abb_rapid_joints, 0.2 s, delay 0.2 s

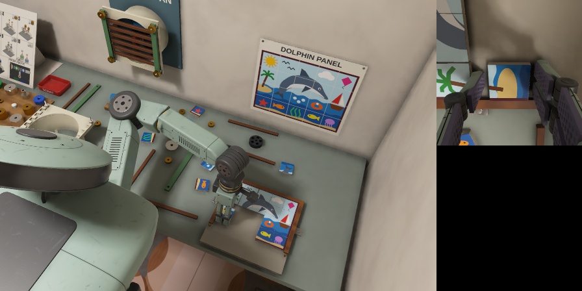R joints -26 105 76 130 70 91 -15, 487 -233 32, 0 0 -100, -100 0 0, 54. Torso joints 591. Base. Camera -91 -403 1040, 61 23 -76, 39 -92 4
MoveAbsJ [-26.3,105.0,76.1,129.8,69.7,90.7,-15.5], vmax, fine, tool0;
g_MoveTo 54.3;
Set_torso [591.0];
Set_base [0.0,0.0,0.0];

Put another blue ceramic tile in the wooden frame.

MoveAbsJ [-26.1,108.9,75.0,134.1,74.6,89.9,-20.2], vmax, fine, tool0;
